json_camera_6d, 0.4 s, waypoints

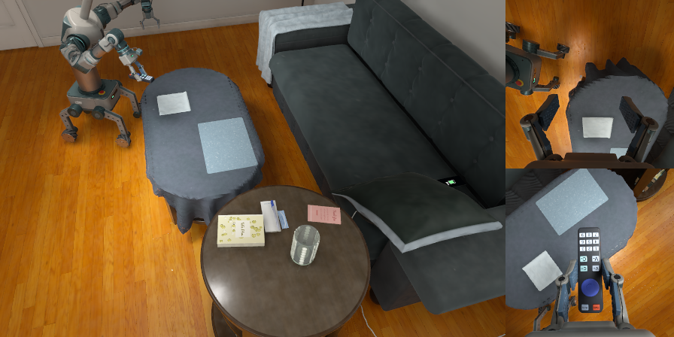R -581 -482 1809, 39 71 59, -35 71 -61, 38. L -716 -989 2449, -2 65 76, 98 -15 15, 96. Base. Camera 1521, 1 -66 -75
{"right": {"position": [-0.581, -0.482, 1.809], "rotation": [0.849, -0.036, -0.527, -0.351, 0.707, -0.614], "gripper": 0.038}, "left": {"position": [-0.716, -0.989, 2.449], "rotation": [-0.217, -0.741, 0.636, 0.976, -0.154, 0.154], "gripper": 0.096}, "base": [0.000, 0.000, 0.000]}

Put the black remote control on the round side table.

{"right": {"position": [-0.580, -0.482, 1.809], "rotation": [0.849, -0.038, -0.527, -0.350, 0.707, -0.614], "gripper": 0.033}, "left": {"position": [-0.716, -0.989, 2.450], "rotation": [-0.217, -0.739, 0.637, 0.976, -0.153, 0.156], "gripper": 0.096}, "base": [-0.007, -0.062, 0.096]}
